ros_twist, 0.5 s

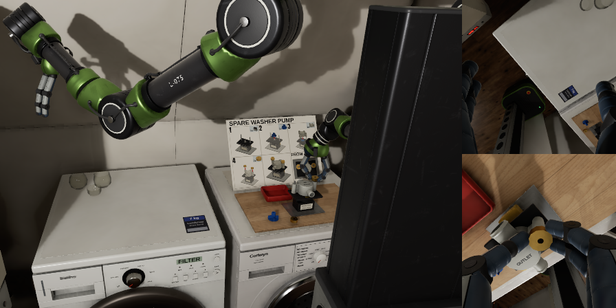R 636 -150 135, -3 -6 -100, -44 -90 7, 18, tips 0 -18 145, 12 16 146, -12 18 146. L 517 680 467, 10 2 -99, 81 -58 7, 126, tips 0 75 145, 12 -74 147, -12 -74 147. Base. Camera -576 375 772, 91 -15 -40, -15 -99 3

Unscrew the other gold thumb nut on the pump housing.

right_twist: {linear: {x: -0.008, y: 0.002, z: 0.000}, angular: {x: 0.00, y: 0.00, z: 2.00}}
right_gripper: {position: 0.002}
right_thumb: {thumb_x: 0.000, thumb_y: 0.006, thumb_z: -0.004}
right_index: {index_x: 0.000, index_y: -0.004, index_z: -0.001}
right_middle: {middle_x: 0.000, middle_y: -0.003, middle_z: -0.002}
left_twist: {linear: {x: 0.000, y: 0.000, z: 0.000}, angular: {x: 0.00, y: 0.00, z: 0.00}}
left_gripper: {position: 0.126}
left_thumb: {thumb_x: 0.000, thumb_y: 0.000, thumb_z: 0.000}
left_index: {index_x: 0.000, index_y: 0.000, index_z: 0.000}
left_middle: {middle_x: 0.000, middle_y: 0.000, middle_z: 0.000}
cmd_vel: {linear: {x: 0.000, y: 0.000}, angular: {z: 0.000}}
